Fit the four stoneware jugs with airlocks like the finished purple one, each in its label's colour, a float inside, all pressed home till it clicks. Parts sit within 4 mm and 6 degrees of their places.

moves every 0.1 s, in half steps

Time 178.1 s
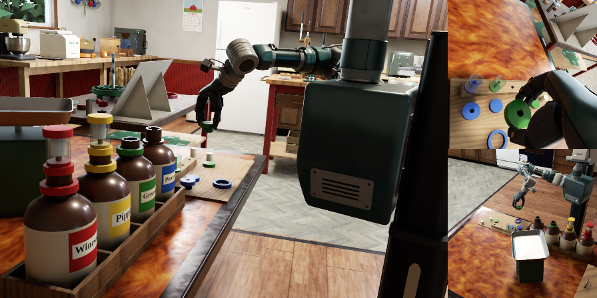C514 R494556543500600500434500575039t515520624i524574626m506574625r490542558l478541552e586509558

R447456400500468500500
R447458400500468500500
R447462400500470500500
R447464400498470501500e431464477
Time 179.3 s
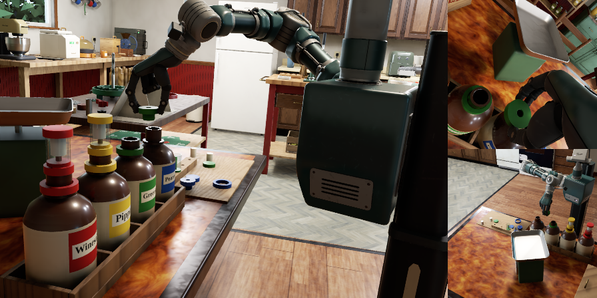C514 R461538481500600500402500519039t515520624i524574626m506574625r490542558l478541552e542490538

R463508424500480500500
R476508449501490502500
R489504476
hold
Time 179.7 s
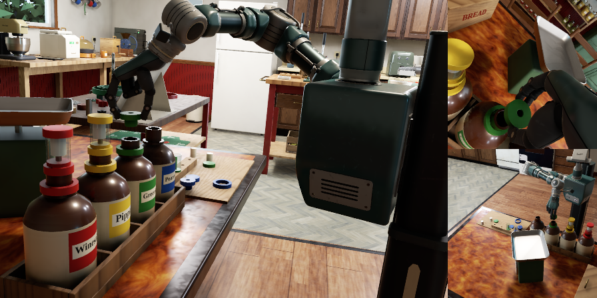C514 R455540470500600501401500510039t515520624i524574626m506574625r490542558l478541552e534490532

R502500499498500501500
hold
R500502496
R500512496501500502500
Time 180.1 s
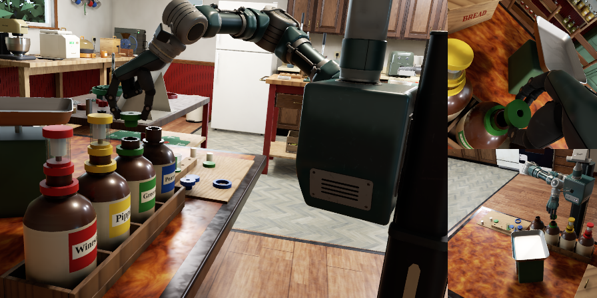C514 R456540470500600500401500510039t515520624i524574626m506574625r490542558l478541552e534491532

R503524497500500504500
R503530497500500504500
R503526497
R500524496
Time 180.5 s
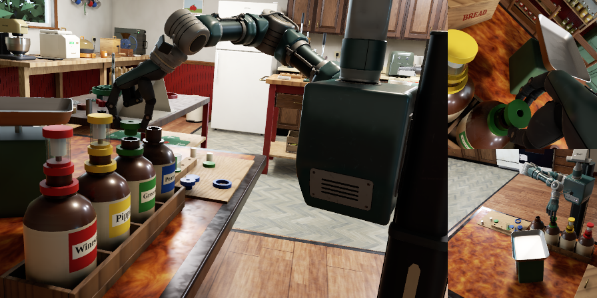C514 R456545470497600500401497510039t515520624i524574626m506574625r490542558l478541552e534493533

R501522497
R501522497
R501522497t501506500i499496499m500497499
Rt500502500i500499500m500499500
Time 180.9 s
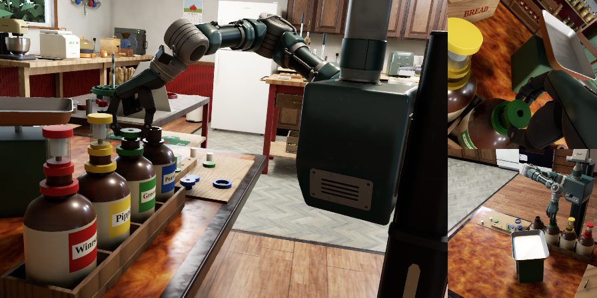C514 R456550470498600500401498510039t515520624i524574626m506574625r490542558l478541552e533495534

R501506497t500499500i500501500m500501500
Ri500501500m500502500
Rt500498500i500502500m500502500
Rt500498500i500503500m500503500
Rt500497500
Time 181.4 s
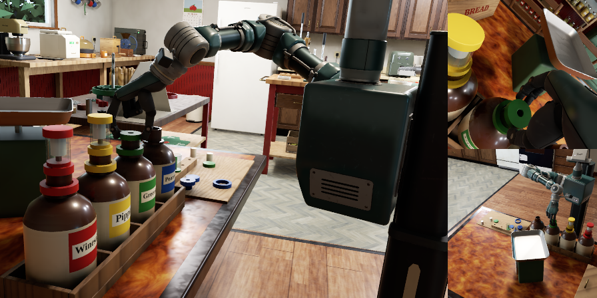C514 R456551470498600500401498510045t515517624i524577626m506577626r490542558l478541552e532495534

Rt500499500i500503500r500500502l500499502
R500496496i500501500r500499504
R501482497499500498500l500499505
R505470496500500496500e507482495
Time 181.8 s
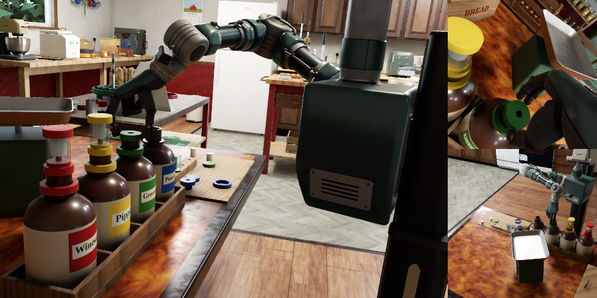C514 R456548470498600499401498510047t515516624i524579626m506578626r490541562l478540556e532495534

R523474498500500496500r500500502e515480501
R537488496i500499500r500500502l500500502
R535500497r500500502
R522506496r500500502l501500501
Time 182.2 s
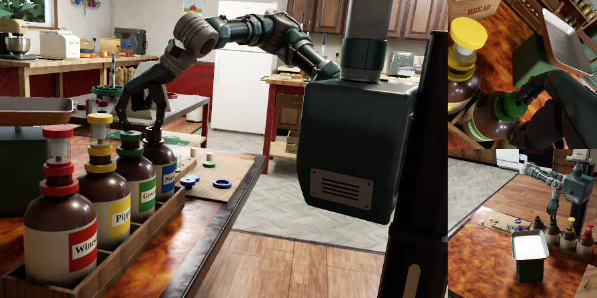C514 R462546470500600500400500510047t515516624i524578626m506578626r490540564l478540558e536492535

R507512495r500500502l501500501
R502516495r500500502
R500522496l500499501
R503530497i500501500
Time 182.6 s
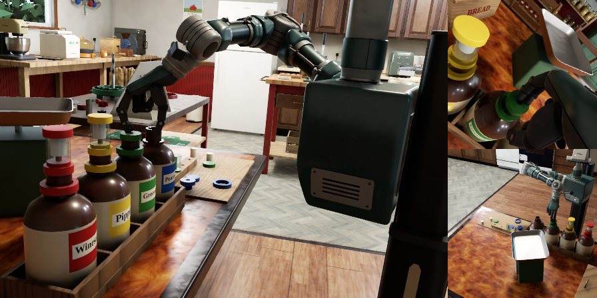C514 R462547470498600499401498510045t515516624i524577625m506577625r490540566l479539560e536493535

R503538497
R503544497
R503544497i500502500
Rm501502502
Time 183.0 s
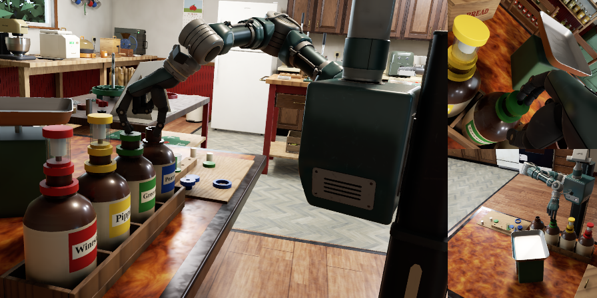C514 R462548470495600499401495510045t515516624i524576624m506576624r490540566l478539560e536494536

Ri500503501m501503502
hold
Ri500504502m501504503
R504528499
R504504499m502505503
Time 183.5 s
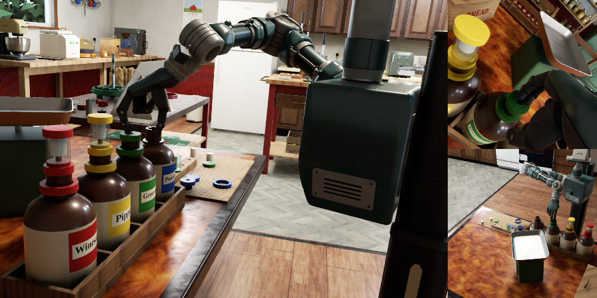C514 R462548470495600500401495510046t515516624i524577625m506577625r490540566l478539560e536494536

R503482514i500503502m502504503e514490503
R504462544e534490517
R509458574500506496500i500499500m500500501e551496534
R516474597499516498500i500498499m499497499e559506542
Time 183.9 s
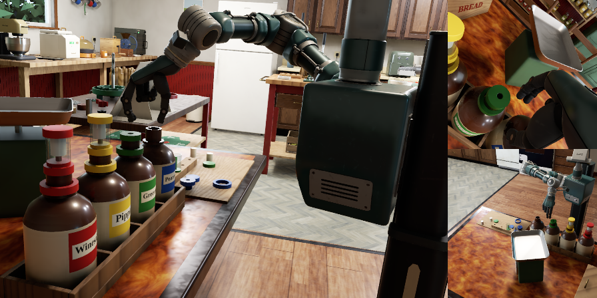C514 R463542480500600500401500513048t515516624i524579626m507580627r490540566l478539560e542492539

R515496606499522498500i500498499m499497498
R512508609502524499500
R512514609502526499500
R511518607502526499500e553524531
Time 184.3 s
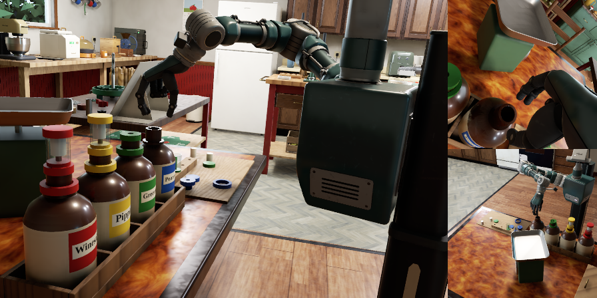C514 R465543503500600499405500530046t515516624i524578626m507577625r490540566l478539560e553496547

R513524606500526500500e549524526
R512526605502524499500e546526525
R512532605502524499500e542530525
R510538605502524499500e536530521
